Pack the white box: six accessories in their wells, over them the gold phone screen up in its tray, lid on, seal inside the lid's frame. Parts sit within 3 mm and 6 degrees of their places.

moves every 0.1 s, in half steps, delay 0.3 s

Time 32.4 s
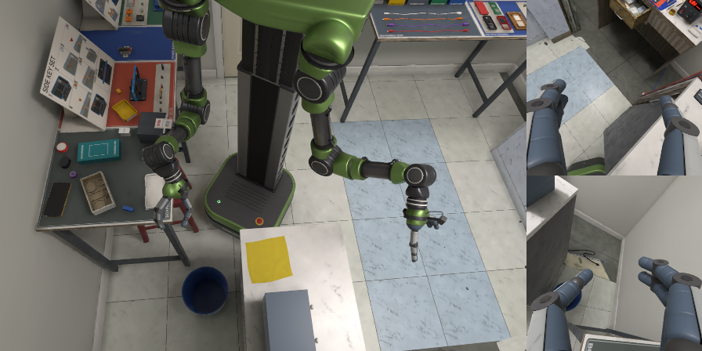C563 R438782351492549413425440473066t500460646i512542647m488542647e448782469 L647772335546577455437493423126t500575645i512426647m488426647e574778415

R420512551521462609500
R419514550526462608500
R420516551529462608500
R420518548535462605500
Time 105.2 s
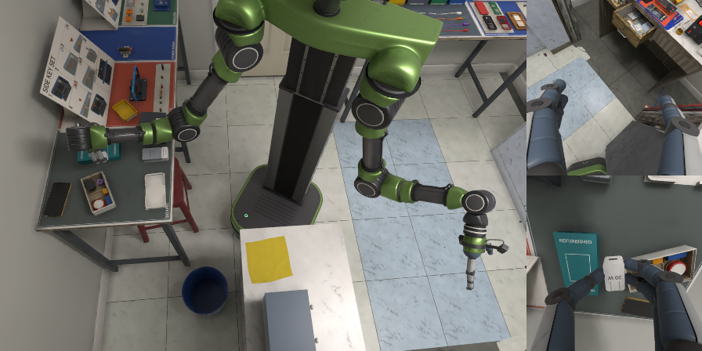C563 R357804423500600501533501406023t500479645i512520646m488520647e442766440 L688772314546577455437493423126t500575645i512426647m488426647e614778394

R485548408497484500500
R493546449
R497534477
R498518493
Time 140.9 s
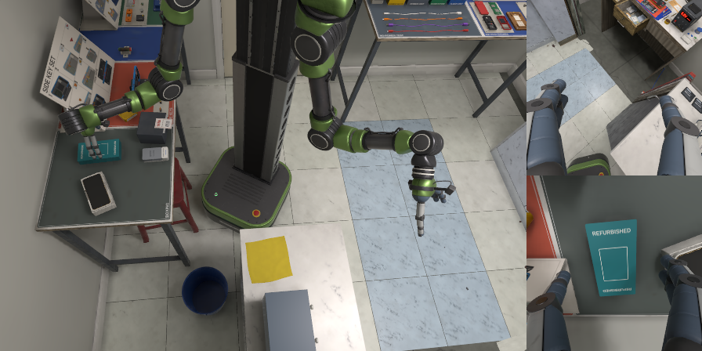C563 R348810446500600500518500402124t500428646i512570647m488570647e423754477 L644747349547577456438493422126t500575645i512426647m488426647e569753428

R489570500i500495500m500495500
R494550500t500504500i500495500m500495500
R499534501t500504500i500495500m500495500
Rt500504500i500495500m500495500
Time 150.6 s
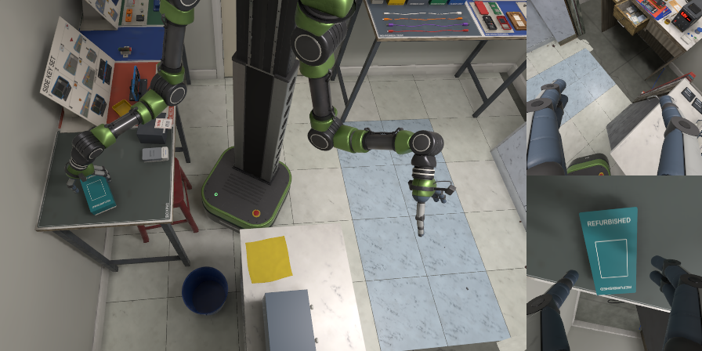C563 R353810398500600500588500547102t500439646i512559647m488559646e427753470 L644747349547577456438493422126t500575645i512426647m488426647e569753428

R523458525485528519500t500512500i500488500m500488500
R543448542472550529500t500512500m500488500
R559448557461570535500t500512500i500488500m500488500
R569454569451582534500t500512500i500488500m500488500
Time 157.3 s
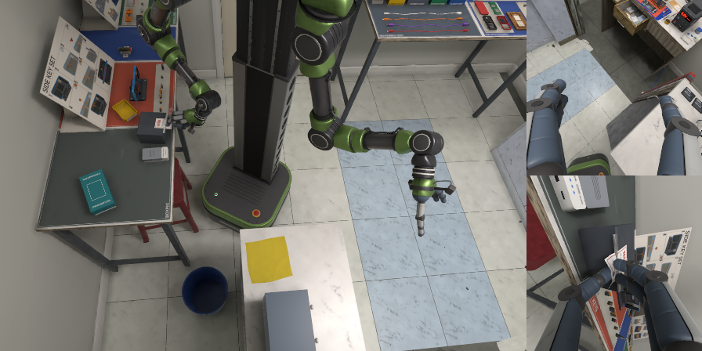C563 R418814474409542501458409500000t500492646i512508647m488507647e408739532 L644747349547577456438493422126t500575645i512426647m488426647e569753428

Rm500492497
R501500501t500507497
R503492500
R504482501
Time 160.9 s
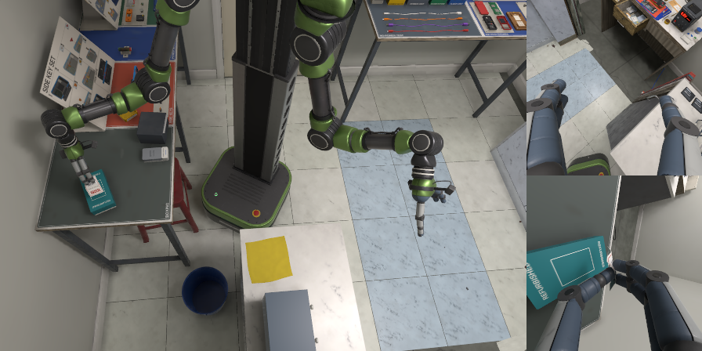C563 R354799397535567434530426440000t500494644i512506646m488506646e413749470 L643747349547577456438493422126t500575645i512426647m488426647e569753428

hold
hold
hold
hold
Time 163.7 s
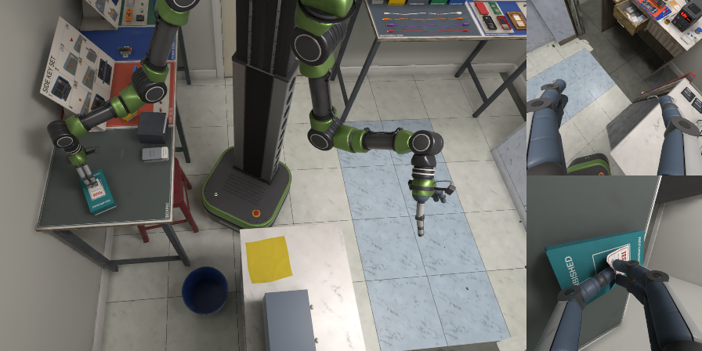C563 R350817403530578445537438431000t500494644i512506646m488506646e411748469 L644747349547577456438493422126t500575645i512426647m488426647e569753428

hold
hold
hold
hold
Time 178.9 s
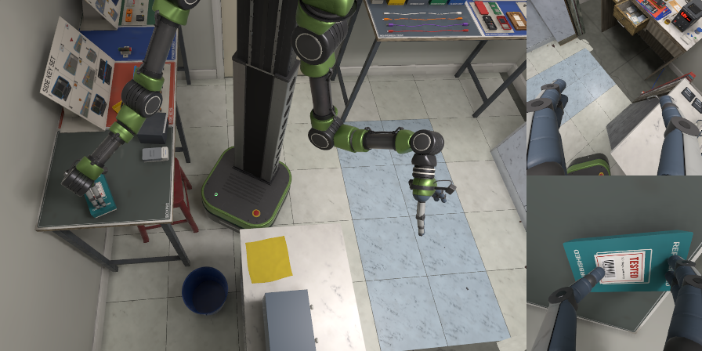C563 R352819398495600507547508412084t500478648i512580643m488579643e411737443 L644747349546577456438493422126t500575645i512426647m488426647e569753427

R503510503i500480503m500480503
R501504504m500480503
R499494507501500501500t500508497i500480503m500480503
R499478507500502500500i500481503m500481503
R497462511494502497500i500482502m500482502
R493456516479500488500t500505498i500484501m500485501
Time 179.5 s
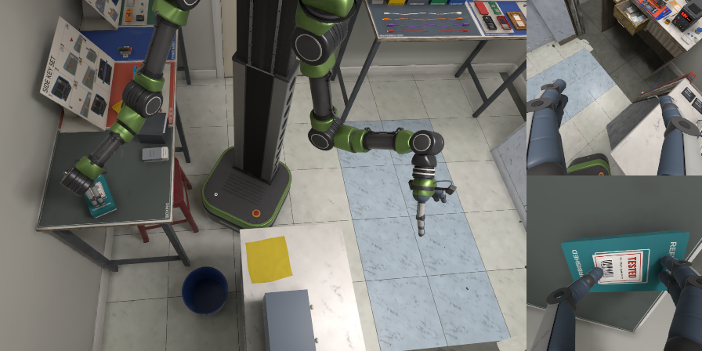C563 R352819397496600506547507412074t500476648i512567644m488566644e411738445 L644747349547577456438493422126t500575645i512426647m488426647e569753427

R489460526460500478500i500487500m500487500
R485470536446500470500i500487500m500489500
R482478539438500466500t500474500m500492500
R482482536440498467500t500470499
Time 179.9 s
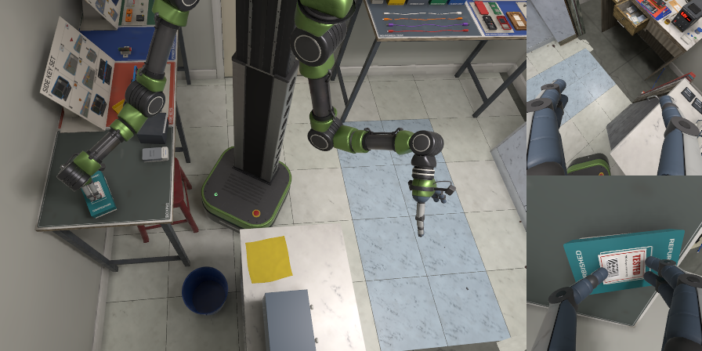C563 R352814398499600501546501411048t500483645i512549646m488548646e412740448 L644747349547577456438493422126t500575645i512426647m488426647e569753427

R482484530446498473500t500471498
R488488521460498481500t500482498
R493492513477500489500t500492499
Rt500502501
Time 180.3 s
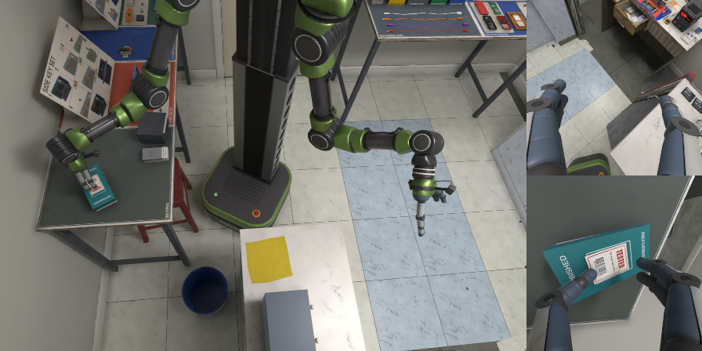C563 R350810403518593468543463418063t500458645i512538646m488539646e413747463 L644747349547577456438493422126t500575645i512426647m488426647e569753428

Rt500509501
Rt500510501
Rt500507501
Ri500496500m500496500
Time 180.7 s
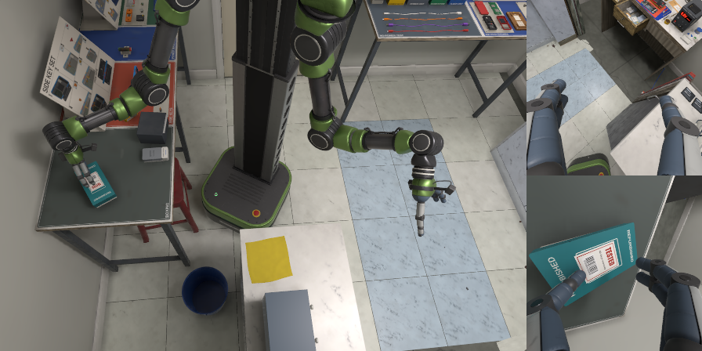C563 R349809404522588459541453422069t500452644i512538646m488538646e412748466 L644747349547577456438493422126t500575645i512426647m488426647e569753428

R500504503500498500500t500510500i500488500m500488500
R500510506499496499500t500512500
R500514506499494499500t500512500i500488500m500488500
R500516508499492499500t500512500i500488500m500488500
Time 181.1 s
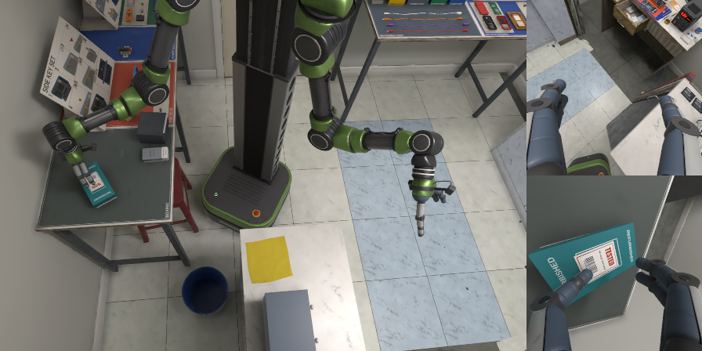C563 R349809404522588459541453422059t500461645i512536646m488537646e413748466 L644747349547577456438493422126t500575645i512426647m488426647e569753428

R499514507499492499500t500512500i500489500m500488500
R499514507497492500500t500504499i500498499m500497499
R499514507497492500500t500514495i500490497m500489497
R500514508499492499500t500502500i500499500m500499500
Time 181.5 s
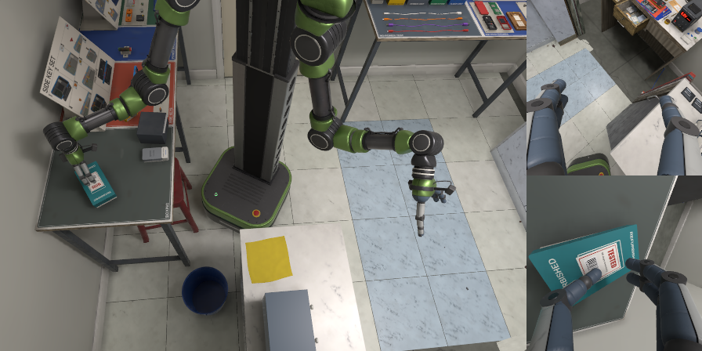C563 R349812405524588459544452424026t500477645i512520646m488521647e412748466 L644747349547577456438493422126t500575645i512426647m488426647e569753428

R500514508499492499500t500512497i500490498m500490498
R499512507499494499500t500497503i500501502m500501502
R500512506499494499500t500505499i500495499m500495499
R500512506499494499500t500495503i500503502m500504502
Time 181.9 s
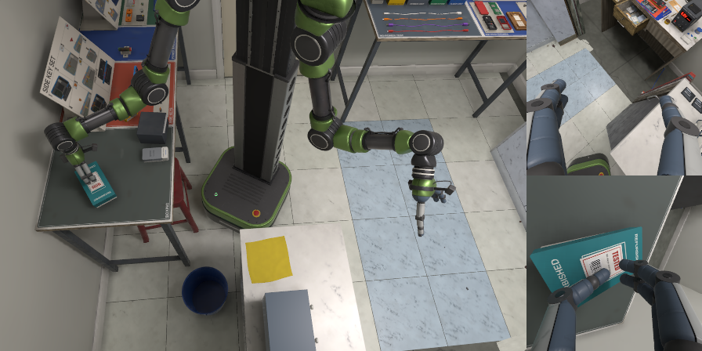C563 R349814406526587459547451426013t500485644i512515645m488515645e412748466 L644747349547577456438493422126t500575645i512426647m488426647e569753428

R500510506m500503501
R500508506497496500500t500494502
R500510506t500493502
R499506504499498499500t500498500i500501500
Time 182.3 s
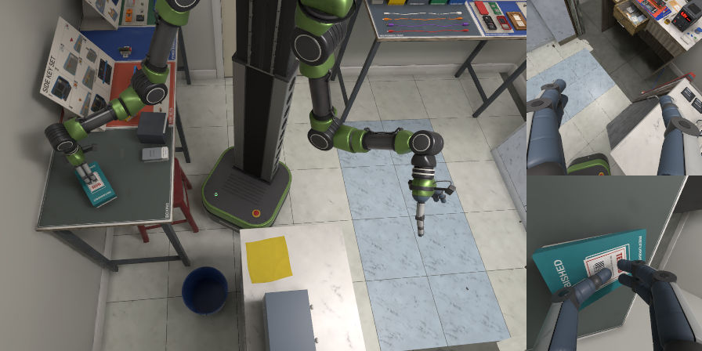C563 R349815406528587459549451428009t500488644i512514646m488514646e411747466 L644747349547577456438493422126t500575645i512426647m488426647e569753428

R500504503500498500500
R500500503
Rt500501500
hold
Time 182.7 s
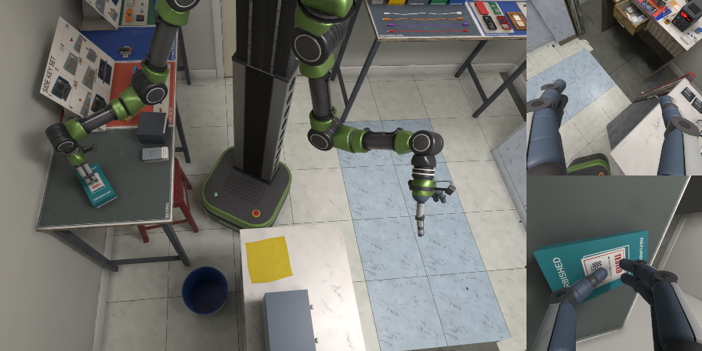C563 R349817407529587459549450429017t500482646i512516647m488516647e411748467 L644747349547577456438493422126t500575645i512426647m488426647e569753428

hold
R497486506
R493474510
R485468522
R479472533
R474478539499498499500
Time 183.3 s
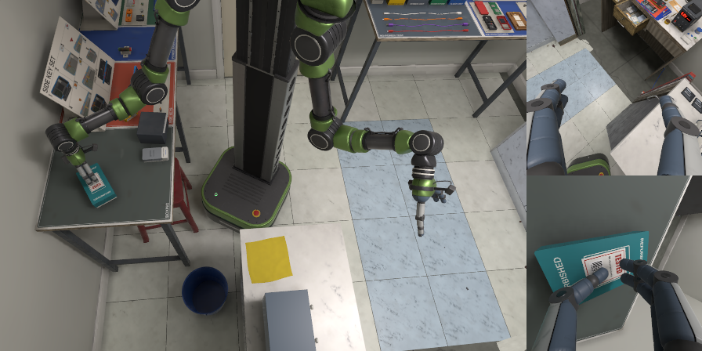C563 R349817407529587459550450429016t500483646i512516647m488516647e411748467 L644747349547577456438493422126t500575645i512426647m488426647e569753428

R474484539
R481488529
hold
hold
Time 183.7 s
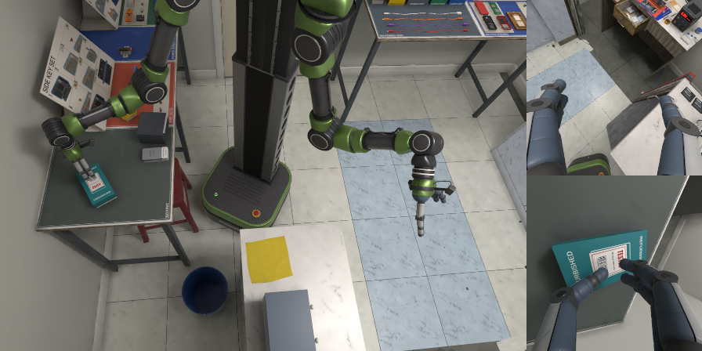C563 R346812411529587459550450429016t500483646i512516647m488516647e411748468 L644747349547577456438493422126t500575645i512426647m488426647e569753428

hold
hold
hold
R500500500 B500501499
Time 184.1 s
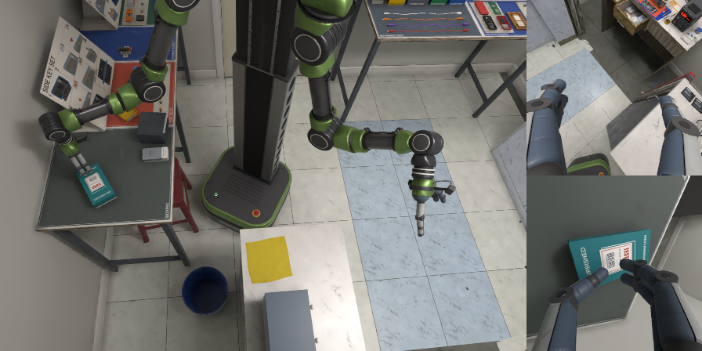C563 R344811414530586459550450430016t500483646i512516647m488516647e410748469 L644747349547577456438493422126t500575645i512426647m488426647e569753428

R501500499 B501501498
R504500493500498500500 B501501496
R505500489 B501501494
R507500487500496500500 B501502492
R510498484500494500500 B502502491
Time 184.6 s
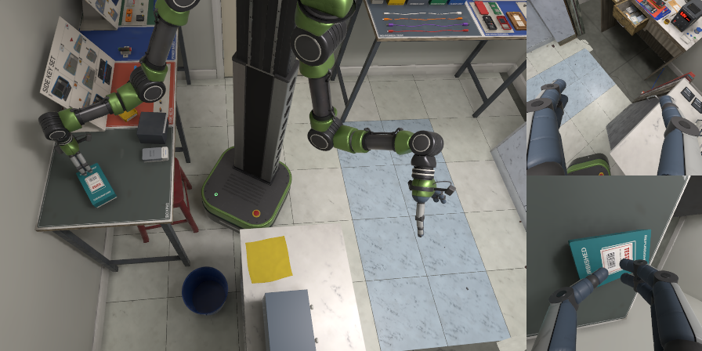C563 R344811414529586459550450430016t500483646i512516647m488516647e410747469 L643747348546577455437493423126t500575645i512426647m488426647e569753427

R511498480 B503503489
R512498476500494500500 B503503487
R514500471500494500500 B503503485
R516500469500492500500 B503503484
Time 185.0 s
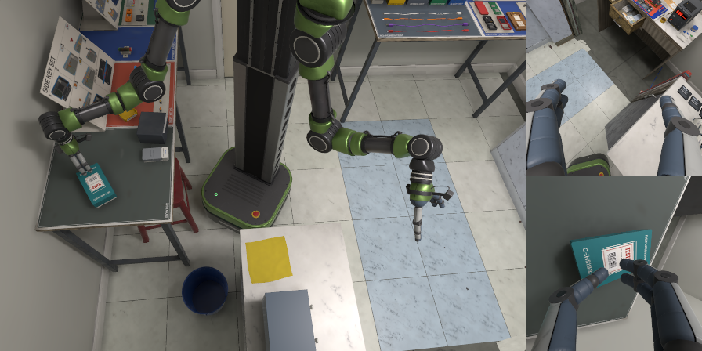C563 R343811415529586459550450430016t500483646i512516647m488516647e410747469 L640747344545577454436493424126t500575645i512426647m488426647e568753425

R518500467500490500500 B503504483
R519498463500490500500 B504505482
R519498460500490500500 B504505481
R520498456499490501500 B504505479
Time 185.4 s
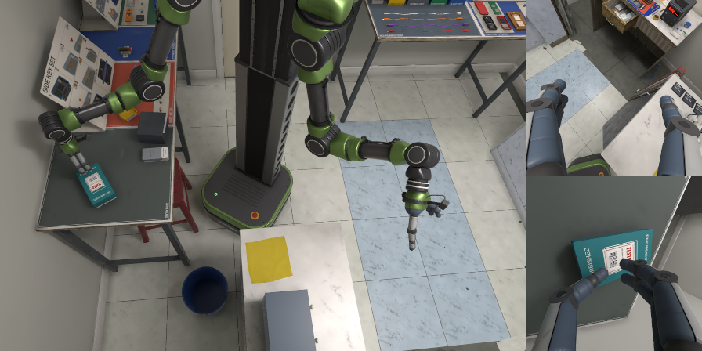C563 R343811415529587459549450429016t500483646i512516647m488516647e409747470 L635747336543577453432493427126t500575645i512426647m488426647e566753421

R522498454499488501500 B504505478
R523500453500488500500 B505505477
R524498451500488500500 B505505477
R524500449500488500500 B505505476
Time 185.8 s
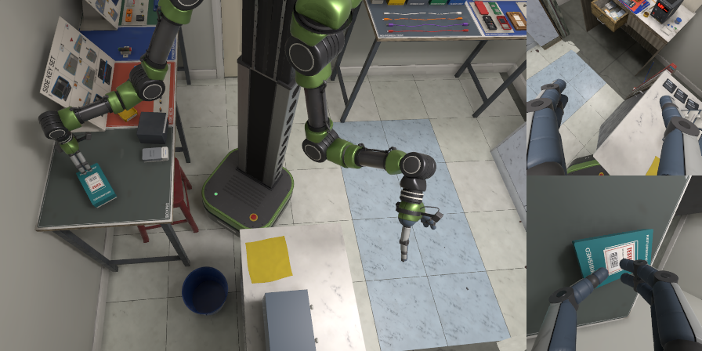C563 R343811416529587459549450429016t500483646i512516647m488516647e410746470 L626747326540577450428493431126t500575645i512426647m488426647e563753414

R524498449500486500500 B505506475
R526498447500486500500 B506506474
R526498447500486500500 B506506474
R527498446500486500500 B506506474
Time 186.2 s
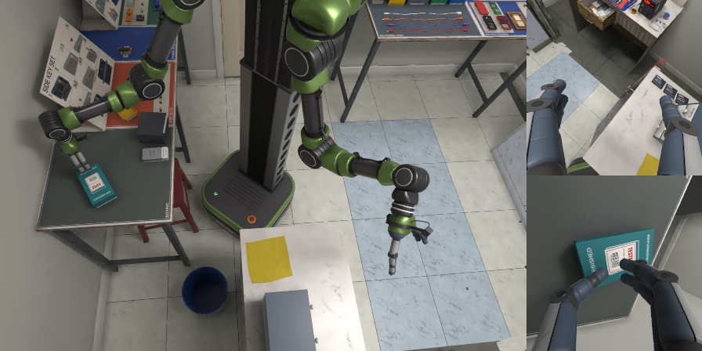C563 R343811416529587459549450429016t500483646i512516647m488516647e410745470 L617747316537577448424493436126t500575645i512426647m488426647e560753409

R527500446499486499500 B505506474
R527498446497486500500 B505506474
R527498446497486500500 B505505474
R527498446500486500500 B506506475
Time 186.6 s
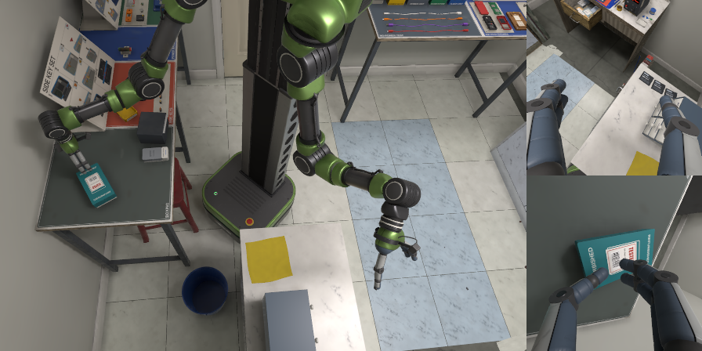C563 R343811416529587459549450428016t500483646i512516647m488516647e409743470 L604747304533577445419493442126t500575645i512426647m488426647e554753400

R526500447500488500500 B506506475
R526500447500488500500 B505506475
R526500447500488500500 B505505476
R524498451500488500500 B505505477
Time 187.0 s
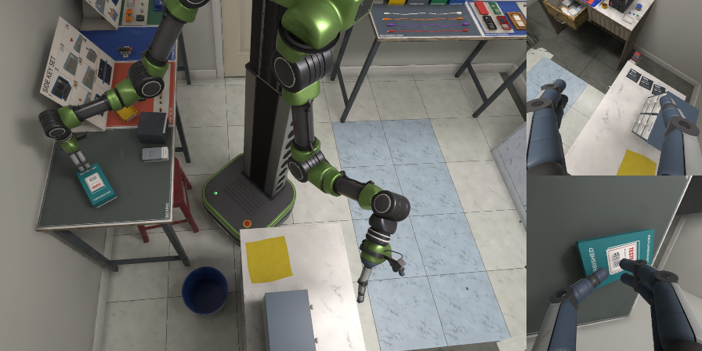C563 R343811417529587459549450429016t500483646i512516647m488516647e409742469 L592747294529577442415493448126t500575645i512426647m488426647e549753393

R523498453500488500500 B505505478
R523498456500488500500 B504505478
R520498456499488501500 B504505479
R520498459499490501500 B504504481
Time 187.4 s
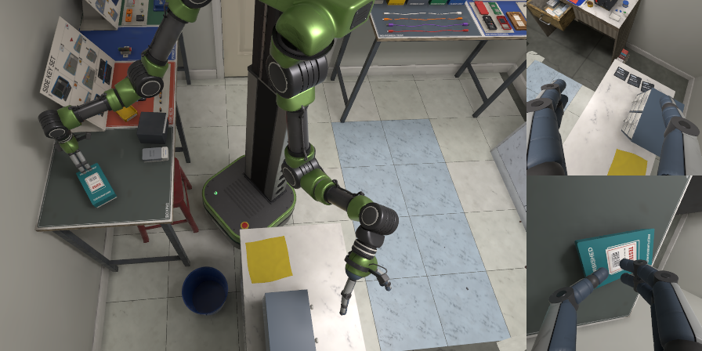C563 R343811417529587459549450428016t500483646i512516647m488516647e409741469 L581747286525577441412493453126t500575645i512426647m488426647e545753389

R520498461500490500500 B504504482
R518498464499490499500 B503504484
R516498469499492499500 B503504485
R515498470500492500500 B503503486
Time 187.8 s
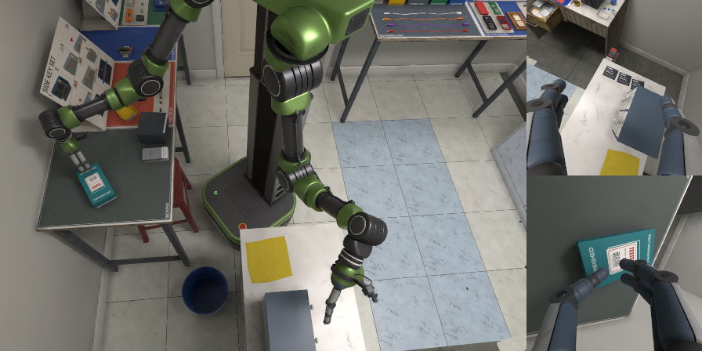C563 R343811416528587459549450429016t500483646i512516647m488516647e410739469 L571747280522577439409493459126t500575645i512426647m488426647e540753385

R514498474500494500500 B503502487
R511498477500494500500 B502502490
R510498481 B502502492
R508498486500496500500 B501502493
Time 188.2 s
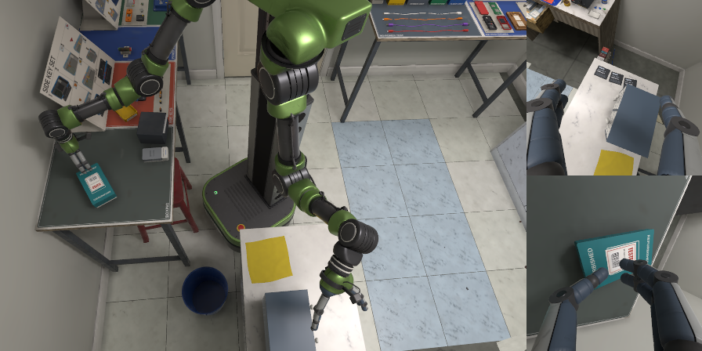C563 R343811416529587459549450429016t500483646i512516647m488516647e409738469 L562747275519577439407493463126t500575645i512426647m488426647e536753381

R507500490500496500500 B501501494
R506500494 B501501496
hold
hold
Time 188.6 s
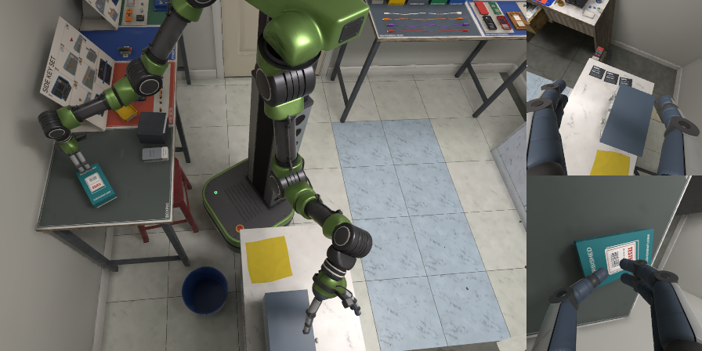C563 R343811416529587459549450429016t500483646i512516647m488516647e409738468 L558747273518577438407493465126t500575645i512426647m488426647e534753379

R501498501
hold
hold
hold
hold
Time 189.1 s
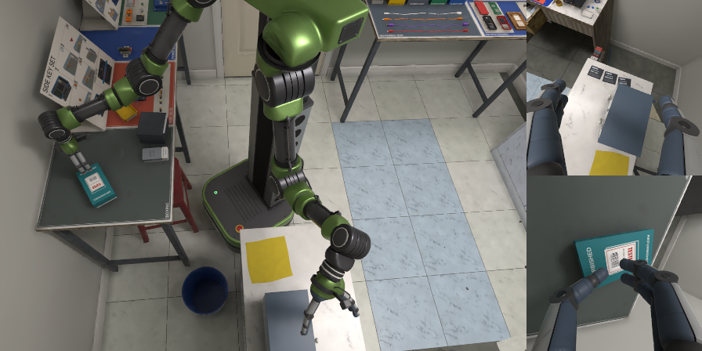C563 R343811416529587459550450429016t500483646i512516647m488516647e409737468 L557747273517577438406493465126t500575645i512426647m488426647e533753379

R500498503e499506499 L500504503e500506500
R500496503e500518500 L500514503e500516500
Re503532503 L500526503e500528500
Re504542501 L500536503e500540500
Re504550501 L500544503e500546500
Re501550501 L501546504e500548500
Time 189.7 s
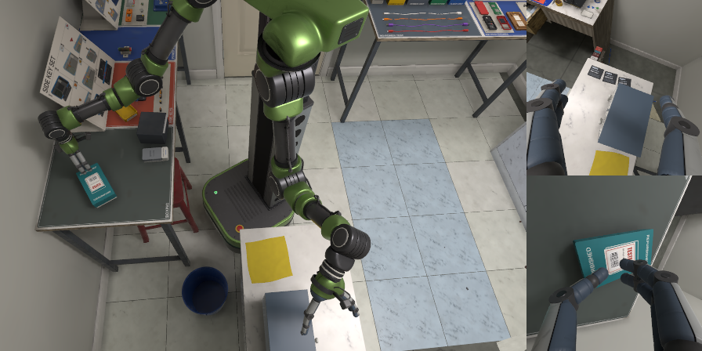C563 R343811416529587459550450429016t500483646i512516647m488516647e410739468 L557748273517577438407493465126t500575645i512426647m488426647e533755379

R501500501e500548500 L501544504e500546500
Re500540500 L501536504e500540500
L500526503e500530497
hold
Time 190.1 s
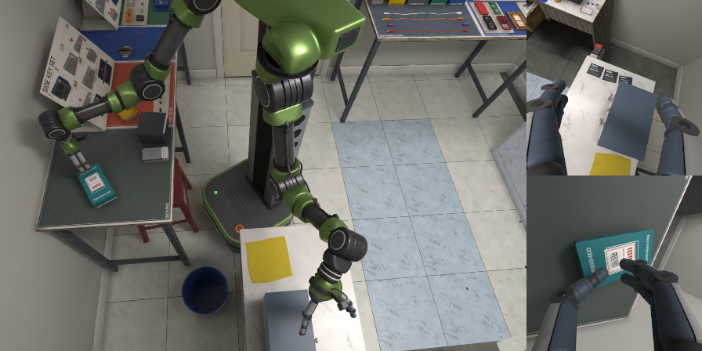C563 R343811416529587459550450429016t500483646i512516647m488516647e410747469 L557755273517577438406493465126t500575645i512426647m488426647e533762379

L501506501
hold
hold
hold
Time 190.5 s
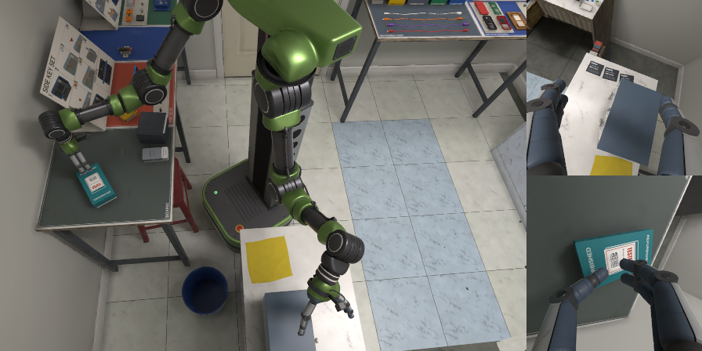C563 R343811416529587459550450429016t500483646i512516647m488516647e411751469 L557759273517577438406493465126t500575645i512426647m488426647e533765379

L496498507500502500500t500499500i500501500m500501500
L472496520504508499500t500495500i500505500m500505500
L443492539508516497500
L405490561513528496500t500495500i500505500m500505500
L377492579514536494500t500495500i500504500m500504500
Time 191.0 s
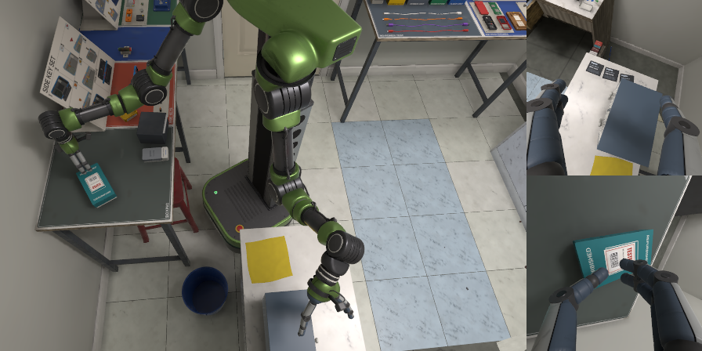C563 R343811416529587459550450429016t500483646i512516647m488516647e411751469 L557760273517577438406493466126t500575646i512427647m488427647e533766379

L359494592513542493500t500495500i500505500m500505500
L352496596510546493500t500496500i500504500m500504500
L346500599506548494500t500496500i500504500m500504500
L346502599504548496500t500496500i500504500m500504500
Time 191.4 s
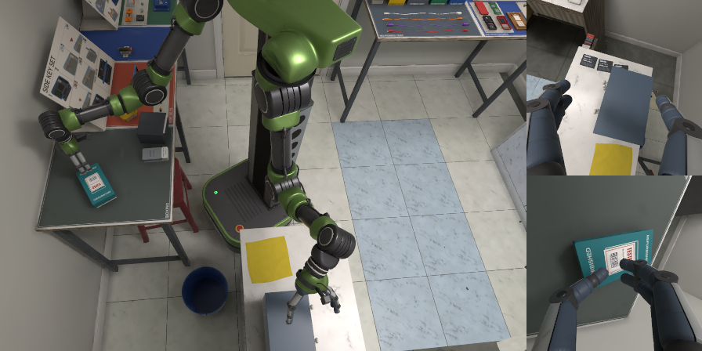C563 R343811416529587459550450429016t500483646i512516647m488516647e411751469 L543759281511580441402497478117t500568646i512433647m488433647e529767384

L346504599500550497500t500496500i500504500m500504500
L348504601496550499500t500496500i500504500m500504500
L348506601493552502500t500496500i500504500m500504500
L348508601493552504500t500496500i500504500m500504500
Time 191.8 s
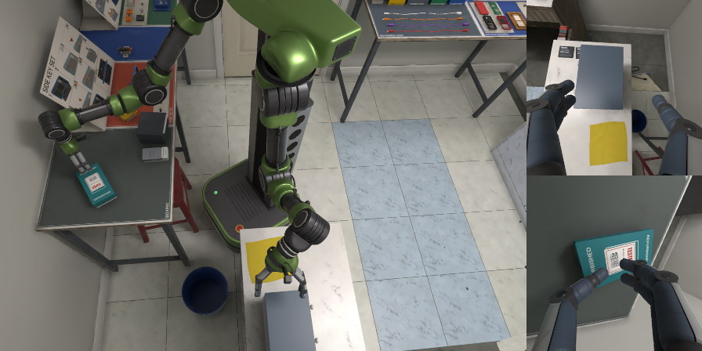C563 R343811416529587459550450429016t500483646i512516647m488516647e411751469 L523759294502581442400501499108t500563646i512438647m488438647e524769391

L346510599493552504500t500496500i500504500m500504500
L346510599494552506500t500496500i500504500m500504500
L348512598496552507500t500496500i500504500m500504500
L348512598497552509500t500496500i500504500m500504500
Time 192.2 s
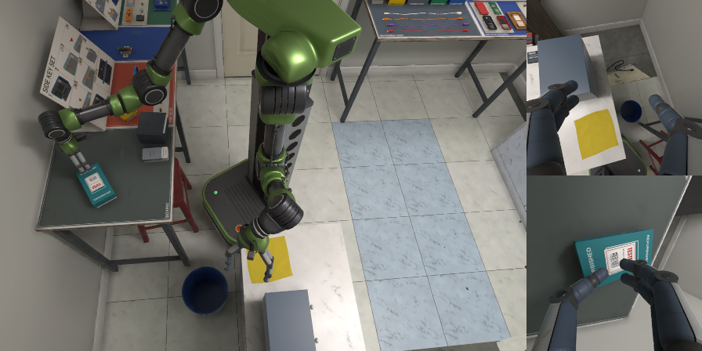C563 R343811416529587459550450429016t500483646i512516647m488516647e411751469 L496760311485580441404502528098t500558646i512443647m488443647e521770407

L348514598499552507500t500496500i500504500m500504500
L346516596499552507500t500496500i500505500m500505500
L346518596500552506500t500496500i500505500m500505500
L346518596501552504500t500496500i500505500m500505500
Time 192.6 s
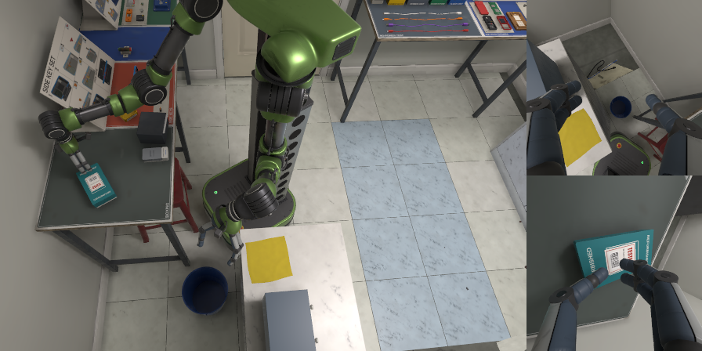C563 R343811416529587459550450429016t500483646i512516647m488516647e411751469 L473762325468578446414501552089t500553646i512447647m488447647e524770414

L346520596504552501500t500496500i500505500m500505500
L345522595506552500500t500496500i500505500m500505500
L346524594506552500500t500496500i500505500m500505500
L346526594506552500500t500496500i500505500m500505500
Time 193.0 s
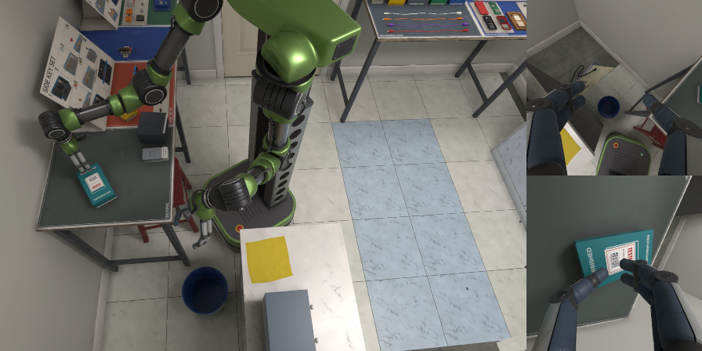C563 R343811416529587459550450429016t500483646i512516647m488516647e411751469 L449764340454577456431500572079t500549646i512453647m488453647e526770411

L346528594506552500500t500495500i500505500m500505500
L345532595503552500500t500495500i500505500m500505500
L345534595503552500500t500495500i500505500m500505500
L348538595503550503500t500495500i500505500m500505500
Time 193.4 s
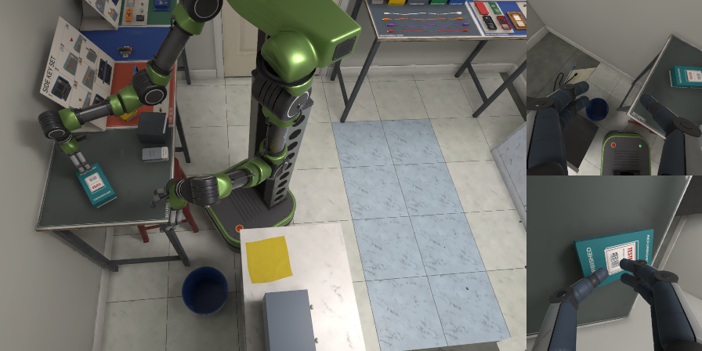C563 R343811416529587459550450429016t500483646i512516647m488516647e411751469 L426768354445579471452499588069t500544646i512458647m488458647e519770403

L348542595503550506500t500495500i500505500m500505500
L349548594500550508500t500495500i500505500m500505500
L350554592499548513500t500495500i500505500m500505500
L355562591499548518500t500495500i500505500m500505500
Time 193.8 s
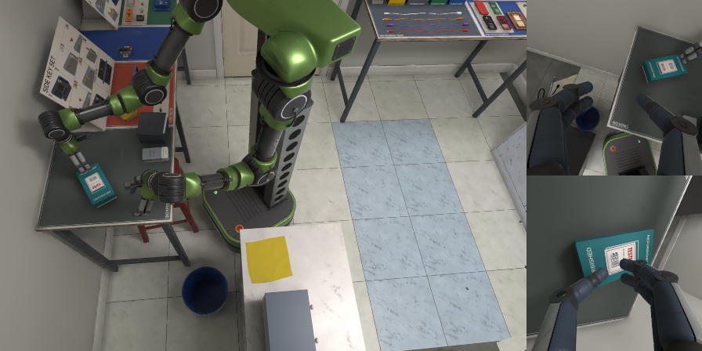C563 R343811416529587459550450429016t500483646i512516647m488516647e411751469 L406773367441579485473498596059t500539646i512463647m488463647e509769398

L359572586499544521500t500495500i500505500m500505500
L364586583499542524500t500495500i500505500m500505500
L377604576499538524500t500494500i500505500m500505500
L395620566499532524500t500494500i500505500m500505500
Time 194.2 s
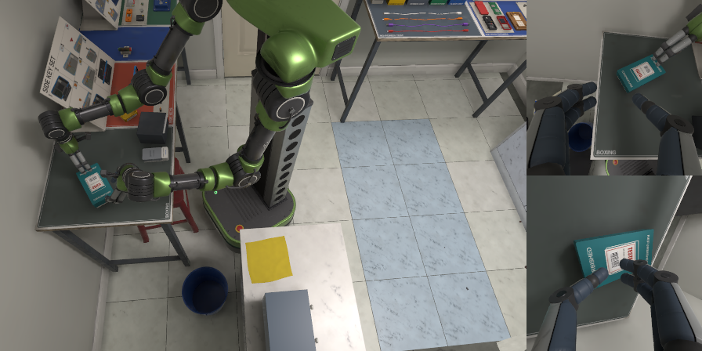C563 R343811416529587459550450429016t500483646i512516647m488516647e411751469 L380782383434575503501497600047t500533646i512469647m488469647e492765394

L425620547499524518500t500494500i500505500m500505500
L455610529499514513500t500494500i500505500m500505500
L480580515t500494500i500505500m500505500
L494552506t500494500i500505500m500505500
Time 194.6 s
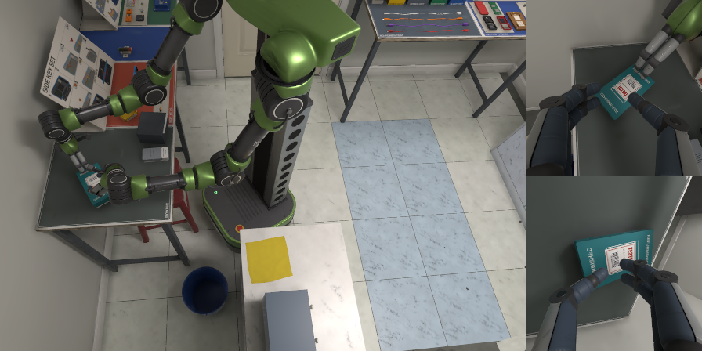C563 R343811416529587459550450429016t500483646i512516647m488516647e411751469 L363795393429568515519499598036t500527646i512474647m488474647e483761393

L500526500t500494500i500505500m500505500
Lt500494500i500505500m500505500
L503506500t500494500i500505500m500505500
L503502500t500494500i500505500m500505500
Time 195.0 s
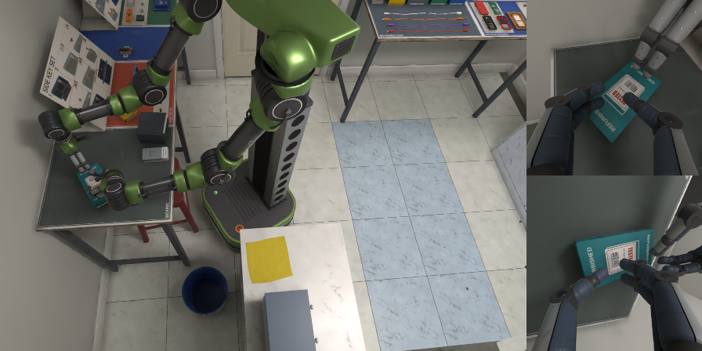C563 R343811416529587459550450429016t500483646i512516647m488516647e411751469 L357809397426565519525500597024t500520646i512479647m488479647e476758392

Lt500494500i500506500m500506500
Lt500494500i500506500m500506500
Lt500494500i500506500m500506500
Lt500495500i500506500m500506500
